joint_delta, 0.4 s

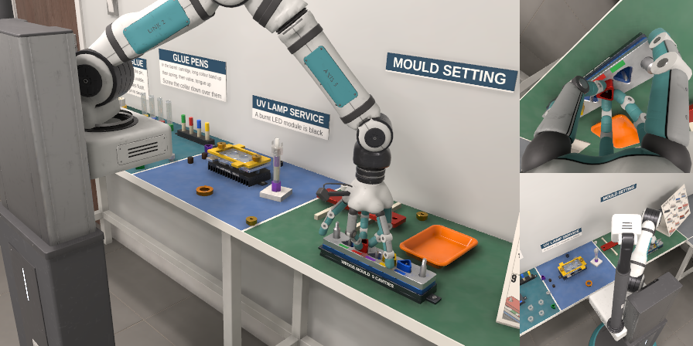R joints 54 50 91 0 40 -53, 402 -470 63, 0 1 -100, 100 -2 0, 16, tips 0 -14 146, 89 -29 145, 11 14 146, -10 15 146, -89 -29 145. Torso joints 737. Base. Camera -470 -1050 633, 64 67 -37, 72 -69 1

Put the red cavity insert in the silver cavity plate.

R500504500500496500485t500511494i500500500m486491492r513492492l500500500 B500500500
